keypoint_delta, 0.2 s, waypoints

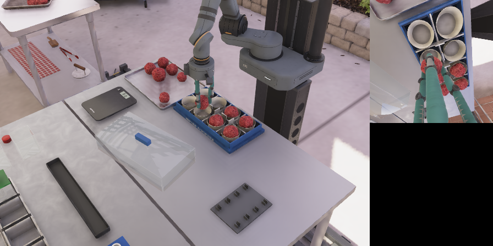R 29 987 1260, 0 100 0, 49 0 87, 48. Base. Camera 1092, -3 66 75, 100 5 0

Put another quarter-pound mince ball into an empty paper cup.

R501521499504500502500500494 B500500500
